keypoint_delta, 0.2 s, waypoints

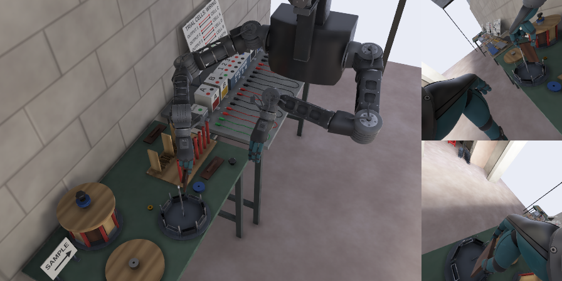R -159 1161 1008, -7 100 -1, 10 0 -99, 29, tips 15 16 124, 15 75 125, 6 45 62, -10 43 55. L 121 1134 1067, 0 100 0, 46 0 89, 96, tips 15 12 123, 21 -106 124, 4 -106 125, -13 -107 122. Base. Camera 1434, -4 71 70, 100 6 0

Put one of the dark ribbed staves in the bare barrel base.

R534518476492500480499500512t500509499i502491499m500500500r500499500 L500500500
